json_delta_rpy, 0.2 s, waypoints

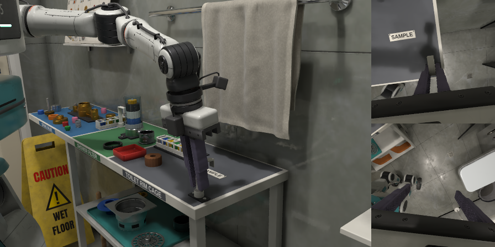R 262 -390 313, 0 0 -100, 0 -100 0, 128. L 539 -60 37, 12 9 -99, 60 -80 0, 13. Base. Camera 514 -765 352, 0 97 -26, 100 -1 -4

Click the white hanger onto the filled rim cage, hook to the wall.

{"left": {"position": {"x": 0.0, "y": 1.1, "z": 17.4}, "grip": 0.06}, "base": {"forward": -0.1, "left": 0.0, "turn_left": 0.0}}
